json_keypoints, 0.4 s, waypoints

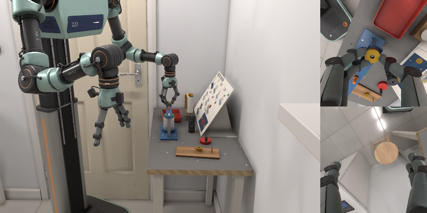R 493 -347 292, 0 0 -100, 0 100 0, 126, tips 0 -75 146, 12 74 147, -12 74 147. L 358 366 151, 0 -1 -100, 58 82 -1, 17, tips 0 18 144, 12 -20 146, -12 -13 145. Base. Camera 1002 -1008 672, -43 84 -34, 89 46 0
{"right": {"points": [493.9, -346.7, 412.5, 493.5, -419.7, 292.4, 493.5, -273.6, 292.5], "thumb": [0.0, -74.9, 145.6], "index": [11.5, 73.6, 146.7], "middle": [-11.5, 73.6, 146.7]}, "left": {"points": [358.1, 366.9, 270.9, 368.7, 381.3, 150.8, 347.4, 351.1, 151.0], "thumb": [0.0, 17.6, 143.7], "index": [11.5, -20.0, 146.1], "middle": [-11.5, -12.9, 144.6]}, "base": [0.0, 0.0, 0.000]}

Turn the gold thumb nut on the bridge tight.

{"right": {"points": [492.8, -346.6, 413.0, 492.7, -419.5, 292.9, 492.6, -273.4, 293.1]}, "left": {"points": [354.8, 366.6, 271.1, 363.8, 379.5, 151.1, 345.6, 354.4, 151.1], "thumb": [0.0, 18.5, 143.7], "index": [11.5, -21.0, 146.1], "middle": [-11.5, -12.8, 144.8]}, "base": [-0.1, 0.0, 0.000]}
